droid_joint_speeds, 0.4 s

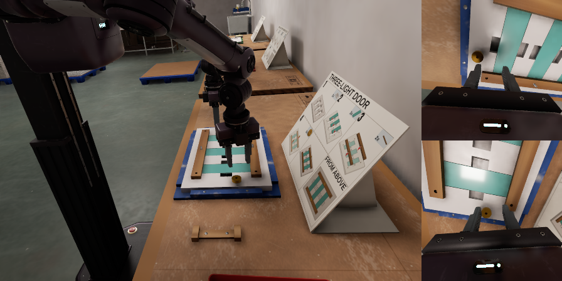R joints 85 28 -118 89 -56 -3 -134, 473 -118 75, 0 6 -100, 97 26 2, 43. L joints 72 48 -103 105 -65 -16 -31, 399 179 77, 0 -6 -100, 8 -99 6, 43. Torso joints 807. Base. Camera 465 -772 489, -9 88 -46, 99 5 -9

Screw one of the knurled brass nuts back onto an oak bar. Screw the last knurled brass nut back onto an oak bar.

[0.00, 0.04, -0.09, 0.02, -0.02, -0.06, -0.12, 0.61, -0.08, 0.04, 0.08, -0.15, -0.09, -0.05, 0.69, 0.61, 0.000, 0.000, 0.000, 0.000]
